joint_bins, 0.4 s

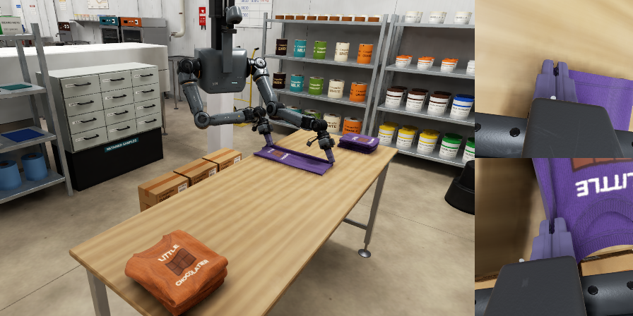R joints 30 -4 -75 90 25 -85 17, 442 169 30, 55 14 -82, 52 -83 20, 4. L joints 42 2 18 53 4 -54 16, 770 376 30, 64 6 -77, 49 -80 34, 4. Torso joints 409. Base. Camera 2065 -700 730, -85 34 -40, 36 93 2

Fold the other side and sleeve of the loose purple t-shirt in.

128 128 128 128 128 128 128 51 128 128 128 128 128 128 128 37 128 128 128 128
